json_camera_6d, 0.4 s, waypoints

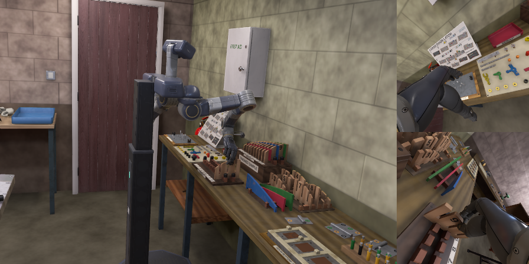R 171 172 2046, -27 96 3, 36 13 -92, 0, tips 15 40 124, 24 55 126, 6 55 125, -10 43 56, -22 41 51. L -182 -166 2643, -8 97 21, -83 5 -55, 96, tips 15 12 123, 21 -106 124, 4 -106 125, -13 -107 122, -28 -104 102. Base. Camera 710, 7 -97 -22
{"right": {"position": [0.171, 0.172, 2.046], "rotation": [0.894, 0.240, 0.379, 0.356, 0.134, -0.925], "gripper": 0.000, "thumb": [0.015, 0.040, 0.124], "index": [0.024, 0.055, 0.126], "middle": [0.006, 0.055, 0.125], "ring": [-0.010, 0.043, 0.056], "little": [-0.022, 0.041, 0.051]}, "left": {"position": [-0.182, -0.166, 2.643], "rotation": [0.551, 0.219, -0.805, -0.831, 0.054, -0.553], "gripper": 0.096, "thumb": [0.015, 0.012, 0.123], "index": [0.021, -0.106, 0.124], "middle": [0.004, -0.106, 0.125], "ring": [-0.013, -0.107, 0.122], "little": [-0.028, -0.104, 0.102]}, "base": [0.000, 0.000, 0.000]}

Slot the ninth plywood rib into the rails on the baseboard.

{"right": {"position": [0.171, 0.175, 2.047], "rotation": [0.893, 0.241, 0.380, 0.356, 0.135, -0.925], "gripper": 0.000, "thumb": [0.016, 0.050, 0.120], "index": [0.022, 0.049, 0.123], "middle": [0.006, 0.050, 0.123], "ring": [-0.010, 0.043, 0.057], "little": [-0.021, 0.041, 0.051]}, "left": {"position": [-0.182, -0.166, 2.643], "rotation": [0.551, 0.220, -0.805, -0.831, 0.054, -0.553], "gripper": 0.096, "thumb": [0.015, 0.012, 0.123], "index": [0.021, -0.106, 0.124], "middle": [0.004, -0.106, 0.125], "ring": [-0.013, -0.107, 0.122], "little": [-0.028, -0.104, 0.102]}, "base": [0.000, 0.000, 0.000]}
